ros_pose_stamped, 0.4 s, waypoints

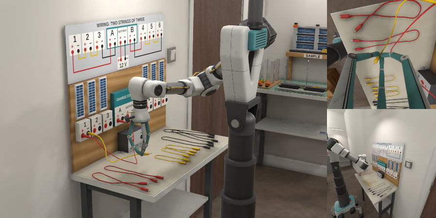R 439 39 893, 0 0 -100, 78 -63 0, 3, tips 0 -13 199, 3 2 199, -6 5 200. Base. Camera -625 1631 1631, 49 -83 -27, -86 -51 0
pose: {position: {x: 0.4393, y: 0.0387, z: 0.8931}, orientation: {x: 0.903, y: 0.430, z: 0.000, w: 0.002}}
gripper: {position: 0.0033}
thumb: {thumb_x: 0.0000, thumb_y: -0.0129, thumb_z: 0.1993}
index: {index_x: 0.0029, index_y: 0.0018, index_z: 0.1989}
middle: {middle_x: -0.0061, middle_y: 0.0048, middle_z: 0.1996}
base: {forward: 0.0000, left: 0.0000, turn_left: 0.000}

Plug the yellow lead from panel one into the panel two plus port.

pose: {position: {x: 0.4687, y: 0.0532, z: 0.9621}, orientation: {x: 0.731, y: 0.683, z: -0.012, w: 0.011}}
gripper: {position: 0.0000}
thumb: {thumb_x: 0.0000, thumb_y: -0.0063, thumb_z: 0.1974}
index: {index_x: -0.0032, index_y: -0.0019, index_z: 0.1962}
middle: {middle_x: 0.0011, middle_y: -0.0009, middle_z: 0.1961}
base: {forward: 0.0001, left: -0.0001, turn_left: 0.000}
